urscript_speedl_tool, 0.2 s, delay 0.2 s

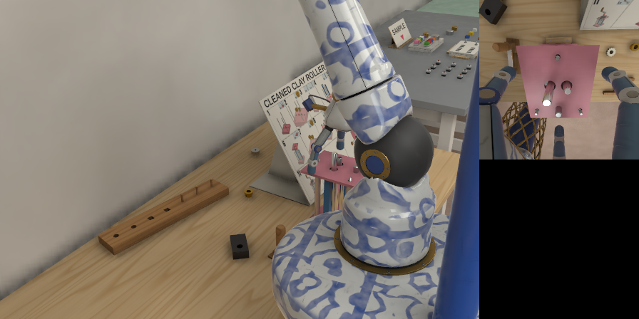R 199 586 1036, -1 100 0, 92 1 40, 137, tips 0 -77 147, 66 38 147, -66 39 147. Base. Camera 785, -2 48 87, 100 5 0

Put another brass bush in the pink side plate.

speedl(in_tool([0.006, -0.006, -0.092, 0.00, 0.00, 0.00]), a=5)
rq_move(9)
set_thumb([0.000, 0.000, 0.000])
set_index([0.000, 0.000, 0.000])
set_middle([0.000, 0.000, 0.000])
set_base([0.000, 0.000, 0.00])
